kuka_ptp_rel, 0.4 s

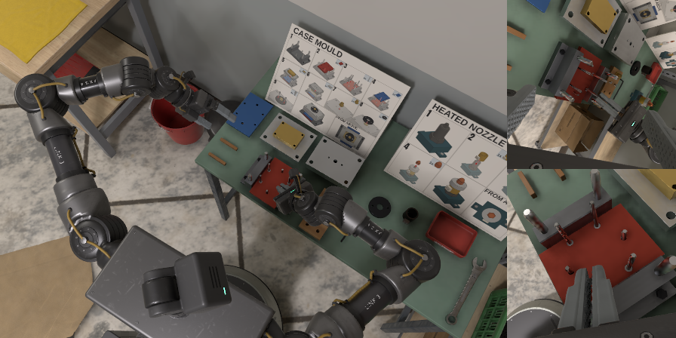R joints 76 29 -83 121 -58 -27 -74, 480 -15 93, 29 57 -77, 89 -45 0, 4. L joints 111 59 -106 113 -43 24 -8, 523 227 241, 18 -68 -71, 19 -68 71, 110. Torso joints 707. Base. Camera 82 -179 1347, 30 20 -93, 51 -86 -2

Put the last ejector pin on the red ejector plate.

R: PTP_REL {A1 -0.83, A2 0.09, A3 -0.16, A4 -0.46, A5 0.65, A6 -0.41, A7 -1.15}
R: GRIP(0.0)
